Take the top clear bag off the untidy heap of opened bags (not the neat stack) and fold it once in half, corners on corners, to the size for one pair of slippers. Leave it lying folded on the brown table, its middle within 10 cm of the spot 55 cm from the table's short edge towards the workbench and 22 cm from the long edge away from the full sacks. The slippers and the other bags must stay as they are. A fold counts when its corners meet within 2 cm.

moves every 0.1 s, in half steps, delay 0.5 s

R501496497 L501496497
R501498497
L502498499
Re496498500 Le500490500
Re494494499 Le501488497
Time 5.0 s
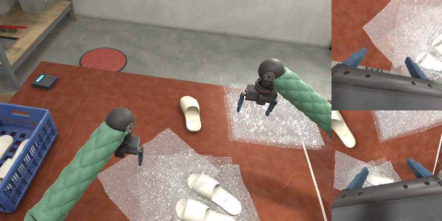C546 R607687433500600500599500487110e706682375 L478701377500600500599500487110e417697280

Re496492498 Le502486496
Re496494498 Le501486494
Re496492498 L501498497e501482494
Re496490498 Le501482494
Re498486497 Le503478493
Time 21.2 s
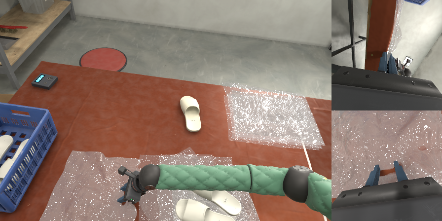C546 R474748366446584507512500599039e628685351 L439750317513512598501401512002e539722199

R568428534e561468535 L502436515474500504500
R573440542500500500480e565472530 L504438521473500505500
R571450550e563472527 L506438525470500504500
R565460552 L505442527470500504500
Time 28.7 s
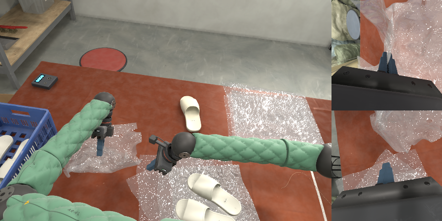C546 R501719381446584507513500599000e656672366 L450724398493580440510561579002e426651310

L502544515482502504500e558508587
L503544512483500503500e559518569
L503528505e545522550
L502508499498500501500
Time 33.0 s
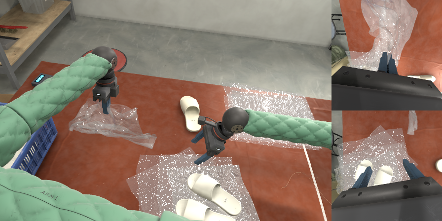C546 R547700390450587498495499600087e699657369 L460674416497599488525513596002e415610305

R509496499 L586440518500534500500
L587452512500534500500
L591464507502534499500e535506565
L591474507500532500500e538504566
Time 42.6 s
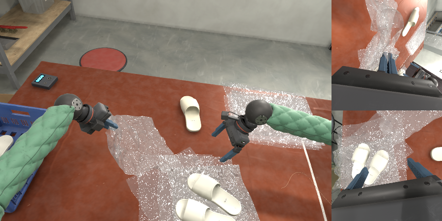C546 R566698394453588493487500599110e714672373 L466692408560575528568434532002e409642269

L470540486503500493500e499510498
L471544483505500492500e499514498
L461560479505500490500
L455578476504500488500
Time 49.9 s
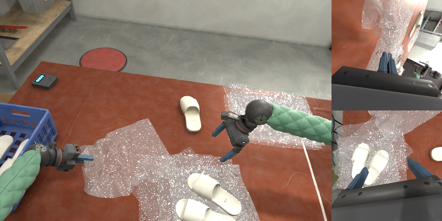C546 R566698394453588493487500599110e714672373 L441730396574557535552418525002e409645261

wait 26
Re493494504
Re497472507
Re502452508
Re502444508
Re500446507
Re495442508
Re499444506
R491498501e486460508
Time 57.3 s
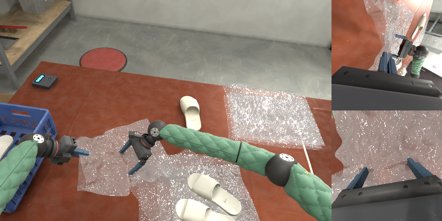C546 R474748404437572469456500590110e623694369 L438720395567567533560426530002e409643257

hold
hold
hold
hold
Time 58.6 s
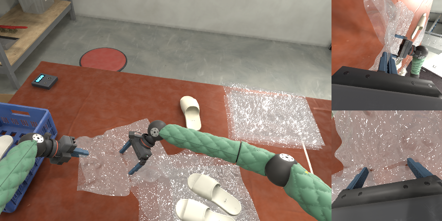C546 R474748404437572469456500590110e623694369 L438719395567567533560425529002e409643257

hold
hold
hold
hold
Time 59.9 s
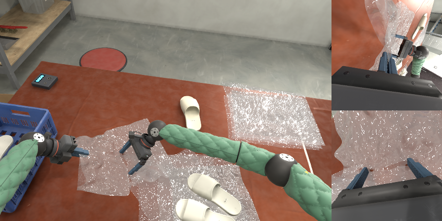C546 R474748404437572469456500590110e624694369 L439718396564570531562428531002e409642257

L554472523485502533500
L554476523483500534500
L554480523483500534500
L551484522487500532500
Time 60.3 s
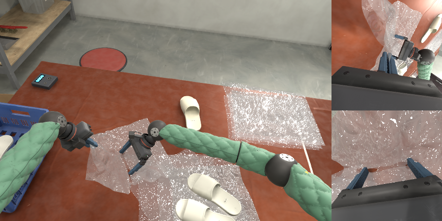C546 R474748404437572469456500590110e623694369 L448710400546586522577449538002e409640264

L553488521487500529500
L549492519486500527500
R503502498 L544496518488500526500
R514486503 L534498514490502522500e522514574
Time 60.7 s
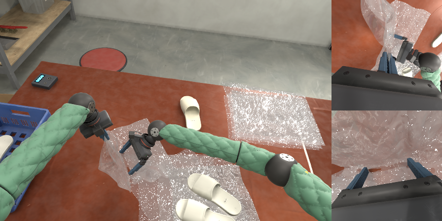C546 R474748404437572469456500590110e623694369 L459705405523597510587475543002e410643279

R530468507499502498490 L528500511492502517500e521510560
R555452506503510493490 L523500507493500516500e517506551
R577448500506518487460 L522504505494500513500e519512547
R585456485506524482460 L522502505496500512500e517510543
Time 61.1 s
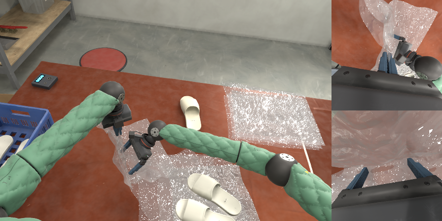C546 R474747404437572470456500590110e624694369 L470703411501600500590500544002e413647298

R585460471505528481460 L520508506494500513500e518508545
R586466464503528482460 L520504509494500513500e523516549
R583464463503528482460 L521506508494500513500e521512546
R573460451502530485460 L526512508493500516500e529516555
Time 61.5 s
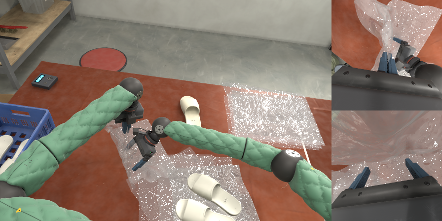C546 R481742406438573472460500591100e632690373 L476704414486599493589516543002e417649311

R563460435499532487460 L530512510492500517500e532520560
R559456431499534487474 L533516512492500517500e538518566
R554462432500534488500 L532516513493500519500e540520565
R539458434499534491500 L533520512493500519500e541518564
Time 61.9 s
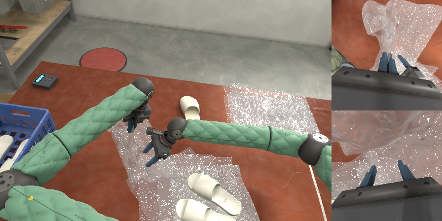C546 R499734401444582488479500598060e653675381 L480705416477597488587526543002e421651319

R525464438499532494500 L533524512492500517500e538506559
R517464436499532494500 L532526513492500517500e542498561
R516466438497532495500 L532524513493500516500e544494560
R510478463498518497500 L520512506496500509500e527492537
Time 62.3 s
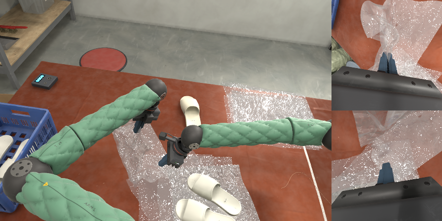C546 R514726389452588501504500600000e665658384 L486709419466592482583539541002e426654330

R505490485499506498500
hold
hold
hold
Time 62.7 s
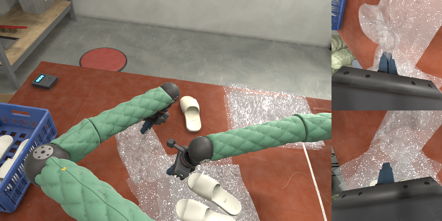C546 R521718375458590513529500596000e667648384 L493715422453585476576552538002e434655343

hold
hold
hold
hold
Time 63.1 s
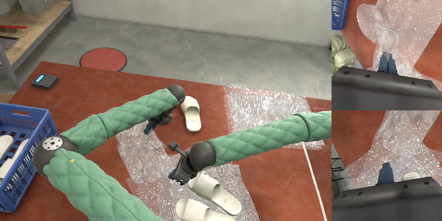C546 R522715371461591516537500593000e666645385 L496717423450583475574556537002e437653347

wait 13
R498492497501516502500 L515520505497500507500e527500533
R497488495501532502500 L529542513494500513500e549502557
R498490497500536500500 L534552517493502516500e555492563
R498492497500536500500 L530556514494500513500e557482562
R498492497502536499500 L522552512496500509500e556482557
R498490497502536499500 L518548510498500508500e551482549
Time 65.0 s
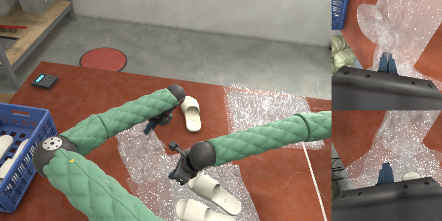C546 R522715371461591516539500592000e666646385 L496718424450583474574556537002e437653347

R500494496500536500500 L514548508499500506500e549484545
R501496497500536500500 L512548504499500506500e546492540
R502496499500536500500 L509542504498500504500e538508531
R501494497500534500500 L506532501499500503500
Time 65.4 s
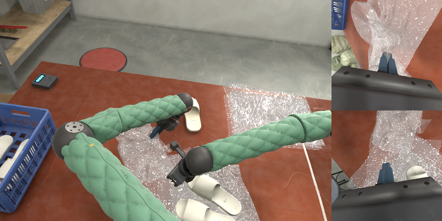C546 R521714371466590526563501578000e661645384 L502730428441575470567566533002e447650358

R501498497502520499500 L503518498
R501498497502506499500
L502498499
hold
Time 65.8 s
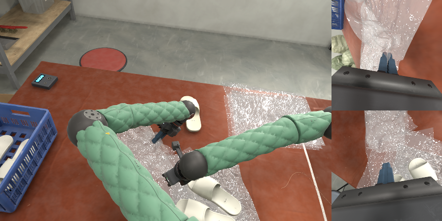C546 R521713370475591534582501558000e655645384 L505741429437571469564570532002e456646367

hold
hold
hold
hold
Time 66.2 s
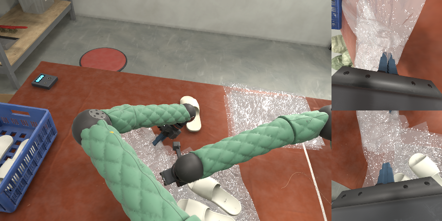C546 R521713370480590538588500547000e651644384 L505745430437571468564570532002e459647369

R499496498
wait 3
R489498532503502501500
R478498567505504504500
R474498580505504504500
R476498576507504503500
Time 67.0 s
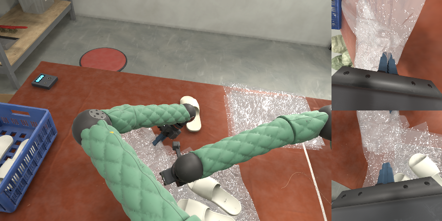C546 R521713370480590538588500547000e651644384 L505745430437571468564570532002e459647369

R478510572509502504500e487514498
R480522571509500504500e487518498
R482526570508500505500e485526498
R482526567508500505500e485528498
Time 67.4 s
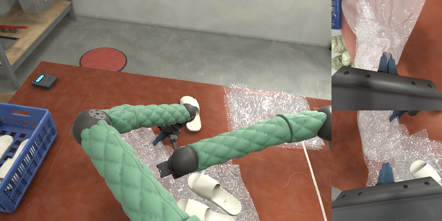C546 R517713380479589540589500545000e650645384 L505745430437571468564570532002e459647369

R489532554508500505500
R494538539507500503500
R495536534507500503500
R494544532
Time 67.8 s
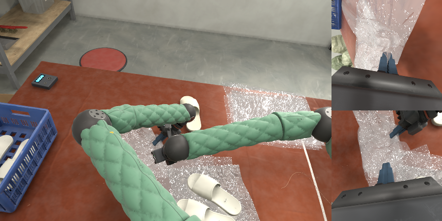C546 R512717397478587545590500544000e648647383 L505746430437571469564570532002e459647369

R498560527504500502500e487546494
R503570517501500502500e491548494
R517570501497500499500e497544495
R528562485493500497500
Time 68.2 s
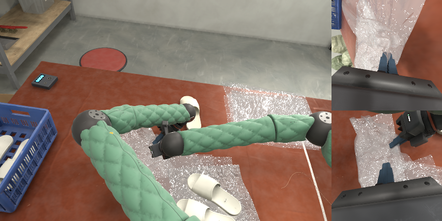C546 R509725408476584549590500544000e646652383 L505745430437571468564570532002e458648369

R535538474491500496500
R537522465488500496500
R538510458487500494500
R536502459489500493500e517502501
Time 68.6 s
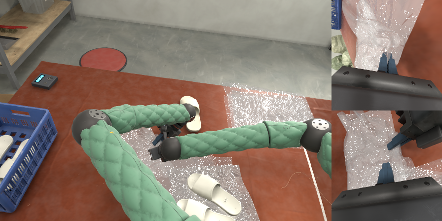C546 R509739413475583550590500544000e644660382 L505746430437571469564570532002e459647369

R535500457490500495500e517502501
R531502460490500495500e514506501
R519500474
R507500489
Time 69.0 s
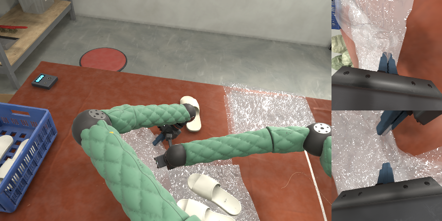C546 R516747408478587543590501544000e649665382 L506745430437571468564570532002e459648369

R502500496
hold
hold
hold
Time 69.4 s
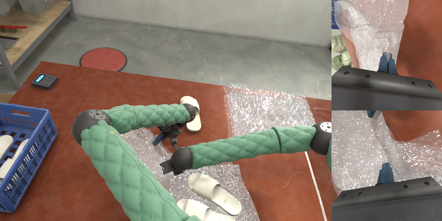C546 R523748400481591537590500544000e655664383 L505746430437571468564570532002e459648369

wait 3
R501496497
R501480494 L499494498500494500500
R501458490 L499492498500486500500
R499428484500494500500e505466504 L501488497500478500500
R501408476500488500500e510450505 L500488496500476500500
R507398465500486500500e512448504 L491490494501484502500
R510406463500488500500e518456503 L485496488
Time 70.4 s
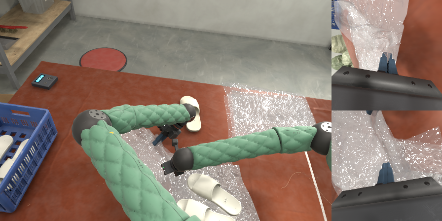C546 R524747399482591537590500544000e655664383 L505746430437571468564570532002e459648369

R507440477e513476502 L484500486
L484504486
hold
L498498497
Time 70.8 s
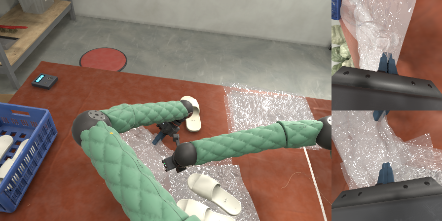C546 R524734396480591536588500548000e657656384 L505744430443571460559570540002e458648369

hold
R502496496
Le515500512
hold
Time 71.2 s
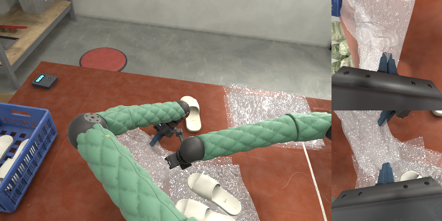C546 R525721391478591535585500553000e660648384 L502745427443571459557570542002e455649366

L502496499500500500500
hold
R502496499500498500500
hold
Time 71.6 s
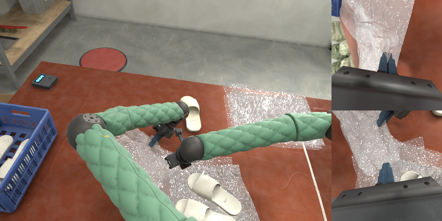C546 R525721391478591535585500553000e660648384 L501745427443571458557571542002e455649366

R495494508 L501494497500500500518
R482488528504496502500 L498490497
R471486544507494503500 L495486496500500500530
R466490551 L494482494
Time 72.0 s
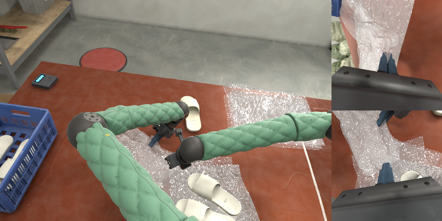C546 R525721391478591535585500553000e660648384 L501745427443571458557571542002e456648367

R472496546 L493478493500500500520
R486498523501500502500 L493476493
L501474497
L519468507e518494517
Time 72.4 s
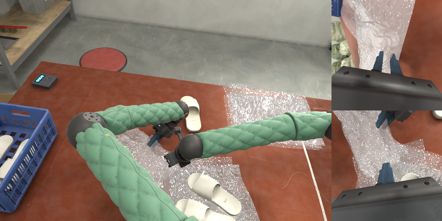C546 R523720394477591535584500555000e659648384 L501744427443571458557571542020e455648366

L536460520502500499500e538470531
R502496499 L548450532504500495500e541462533
L555438539509500488500e532474525
L553430540514500480500e512480509
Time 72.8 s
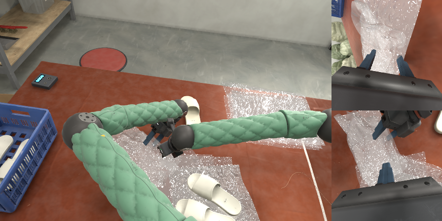C546 R517720403476590536583500556000e655649384 L499741426443571458558570542060e453646364

L541438533514500480500e508484505
L522464517507500489500
hold
L502498499
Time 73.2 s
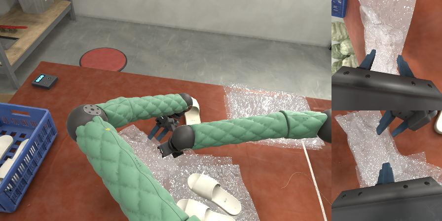C546 R517720403475590536583500556000e655649384 L506733430444572459559569543060e457640368

hold
hold
R500500500 L499498498509500488500
R499502506501498502500 L497500499517498473496
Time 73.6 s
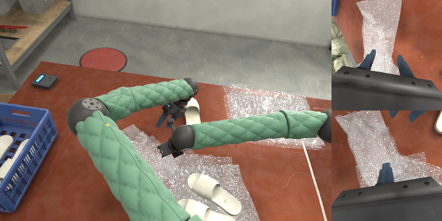C546 R517720403476590537583500556000e655649384 L514721437454582466566558548060e458635368

R499504506 L493500497519498470500
R501504509 L496500498521498469500
R501504509e490506499 L500498500520500467500
R501504509503498501500 L498498501518500468497
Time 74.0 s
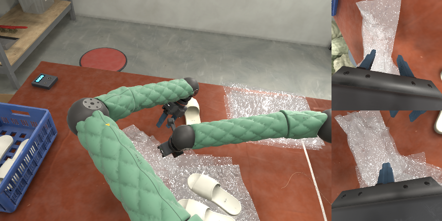C546 R517720403476590536583500556000e655649384 L514721438454582466566558548060e458635368

R500504507 L498498501519498470500
R501506506 L497498499519498470500
R500504507 L497496499518500468500
R500502507501498502500 L497494499518500468496
